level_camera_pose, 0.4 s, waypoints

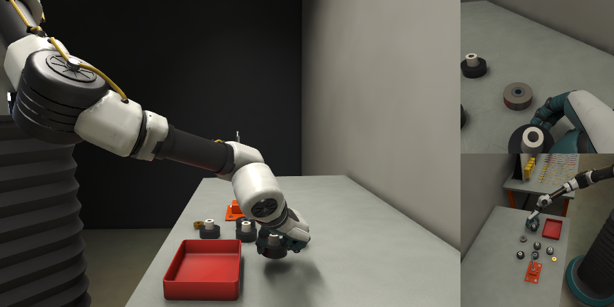R 90 297 627, -21 87 45, 91 0 41, 52, tips 15 11 124, 23 78 125, 6 78 125, -10 40 58, -21 39 52. Base. Camera 344, 0 14 99, 100 3 0
R523574407479587545591500541052t500500500i500500500m500500500r500500500l500500500 B500500500

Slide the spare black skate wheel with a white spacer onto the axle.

R523554420480587545591500541038t501515498i499493499m500492498r500501499
